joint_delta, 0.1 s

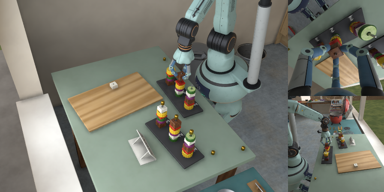R joints -24 -11 125 -5 58 -3, 271 119 150, -3 -1 -100, 87 50 -3, 32, tips 0 -25 146, 19 11 146, -22 13 146. Torso joints 191. Base. Camera 927 1045 1054, -32 -65 -69, -90 43 2

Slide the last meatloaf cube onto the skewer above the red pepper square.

R503513519498467501485t500509496i494496497m510492495 B500500500
